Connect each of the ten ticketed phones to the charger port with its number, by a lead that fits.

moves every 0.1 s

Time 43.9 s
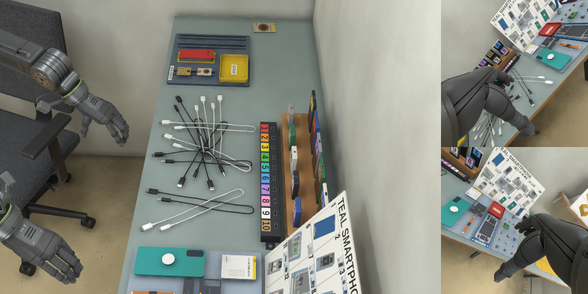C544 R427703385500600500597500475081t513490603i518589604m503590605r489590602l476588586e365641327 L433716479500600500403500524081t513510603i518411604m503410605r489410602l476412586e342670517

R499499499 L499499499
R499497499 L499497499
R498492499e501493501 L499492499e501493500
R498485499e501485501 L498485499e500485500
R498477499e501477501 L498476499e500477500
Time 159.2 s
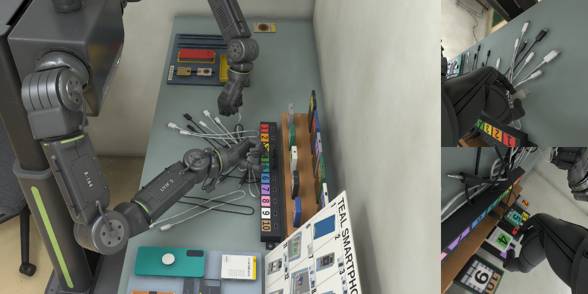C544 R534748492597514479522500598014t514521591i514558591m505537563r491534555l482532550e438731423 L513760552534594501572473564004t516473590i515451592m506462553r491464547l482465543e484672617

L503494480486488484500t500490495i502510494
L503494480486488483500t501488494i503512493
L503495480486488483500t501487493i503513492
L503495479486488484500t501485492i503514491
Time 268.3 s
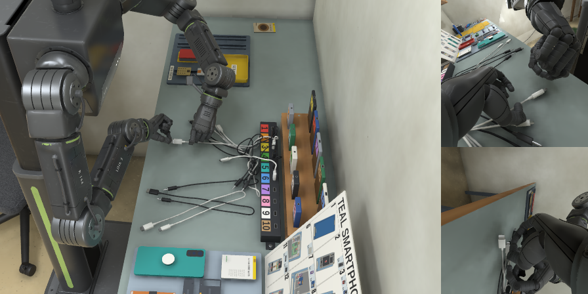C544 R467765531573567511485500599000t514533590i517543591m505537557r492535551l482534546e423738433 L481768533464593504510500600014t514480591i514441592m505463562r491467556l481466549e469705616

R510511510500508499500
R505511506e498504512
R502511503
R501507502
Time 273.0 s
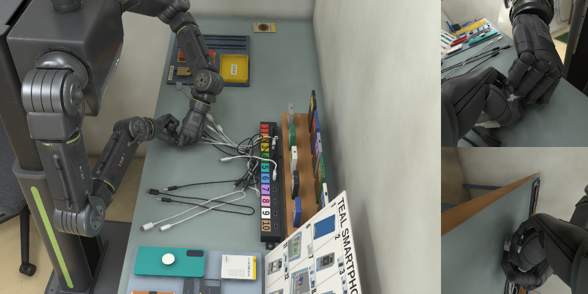C544 R471772537574567504494500600000t514533589i517542590m505537557r492535550l482533546e422741441 L472775536461592503509500600003t515473590i515450591m505464555r492466550l482467545e464707618

R494483496 Lt502484492i503516491m500499498r500499498
R493473492500500500500t501502500 Ll500499499
R494470480 Lm500499499r500499499
R496473464 Lr500499499l500499499
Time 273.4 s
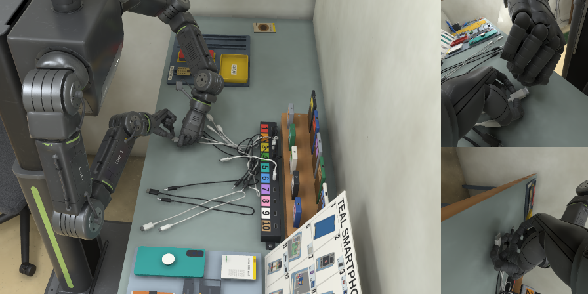C544 R469764534574567504494500600000t514533590i517542591m505537557r492535550l482533546e421740439 L472775536461592503509500600003t515472590i516450591m505462553r492465548l482465543e464707618

R498478450 L499499499
R499482442 L499496499
R500483439 L499491499
R500484438 L499485500t502486493i502514492r500499499
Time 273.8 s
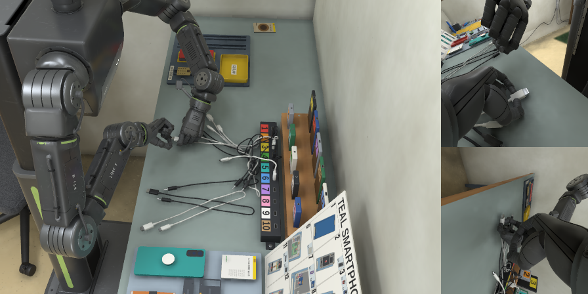C544 R469757516574567505494500600000t514533590i517542591m505537557r492535550l482533546e420733422 L472773536461592503509500600003t515472590i516451592m505462553r492465547l482465543e464707619

R505483449500501498500 L502480500500500497500t501491496i501510495m500500499
R514483469499502496500 L505476501500500494500t501493497i501508496
R526482489499504493500 L510476502499500489500i501507496
R537481501499505490500 L516478503498500484500
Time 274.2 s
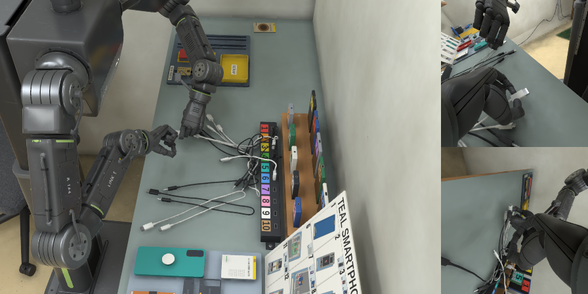C544 R475752505577564503496501600000t514533590i517542591m505537557r492535550l482533546e421725410 L475766536469595503509500600004t515473591i515451592m505462552r492464547l482465543e464703621

R545480505499506488500t500502499 L520482504498499480500
R550480506499506486500 L522486504498499477500
R553482506499507485500e527510519 L522489504499499476500
R554485506499507485500 L522490503498499476500
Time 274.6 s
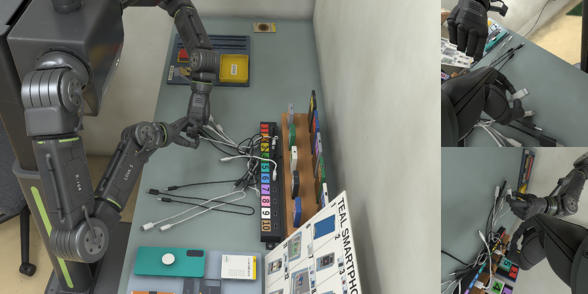C544 R492745507586551496503502600000t514533590i517542591m505537557r492535550l482533546e428729416 L483762537493600501508499600004t515473591i515451592m505462552r492464547l482465543e462699625

R555489506498507484500 L522491503498500476500
R556493506498507484500 L522492503498500476500
R557498507498507484500 L523492504498500476500
R557502506499507484500 L523492504498499476500
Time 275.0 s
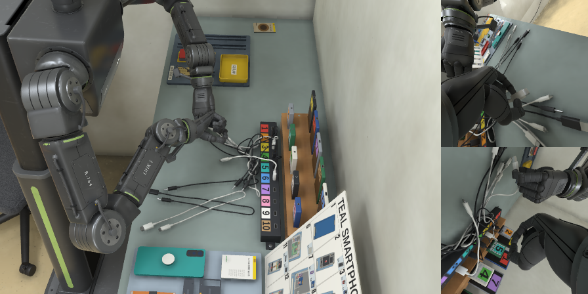C544 R511743509593535488512502599000t514533590i517542591m505537557r492535550l482533546e436732424 L492759539520598499507499600004t515473591i515451592m505462552r492464547l482465543e459697627

R556507506499507485500i500498499 L523492504498499476500
R554511506499507485500 L522492503499499476500
R549513505499506486500 L522492503499499476500
R542514505499505488500 L523492503498500475500
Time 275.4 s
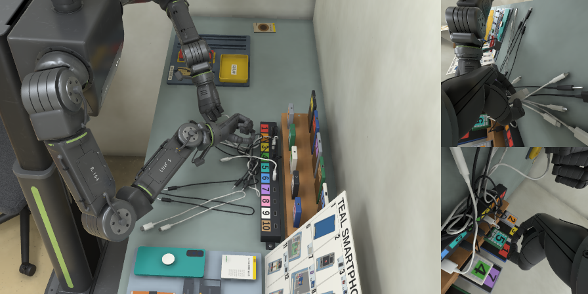C544 R529745511596519480520501598000t514533590i517542591m505537557r492535550l482533546e440736435 L500756540545589498506499600004t515473591i515451592m505462552r492464547l482465543e456696629

R529513503499503492500 L523493503498500475500t501492496i502508495m500500501
R516509502 L524493503498500475500
L526494502498499476500t501490495i502510494
R500501500500500499500 L528495502498499476500t501488494i502511493
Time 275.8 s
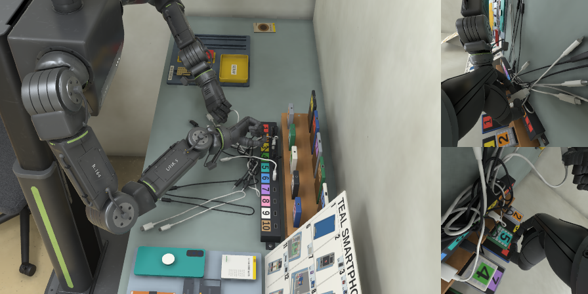C544 R535748512597514478522500598000t514533590i517542591m505537557r492535550l482533546e440737442 L509754541568573496505500600004t516473590i516451592m505462553r492464547l482465543e452698630

L531496502499499476500t501490495i501510495
L534497503499499475500t501488494i501511493
R499499499 L540500502499499476500t502486493i500513492
L547503502499499476500t502485492i503514491
